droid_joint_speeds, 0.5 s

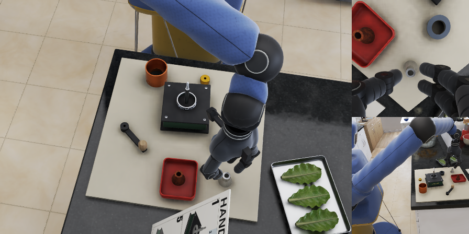R joints 127 -4 -118 76 -69 43 37, 794 192 80, 0 -1 -100, -67 74 -1, 25, tips 0 -25 177, 15 24 179, -15 23 178. Torso joints 481. Camera 1299 131 1122, -51 -6 -86, -15 99 2

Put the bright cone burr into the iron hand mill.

[-0.05, -0.01, -0.01, 0.00, 0.02, -0.05, 0.01, 0.92, 0.000, 0.015, 0.000, 0.000, -0.016, 0.000, 0.000, -0.015, 0.000, 0.000]
